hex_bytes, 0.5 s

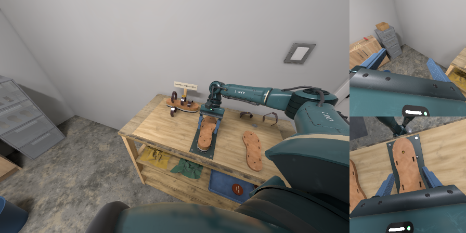R 170 440 426, -16 90 -40, -93 1 37, 74. L -536 91 69, -51 29 81, 84 39 39, 110. Base. Head -26 40. Camera 1325, 0 64 77, 100 0 0

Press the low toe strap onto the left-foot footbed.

7376A05E861C84CBC9339800800800800800800000800800800800800
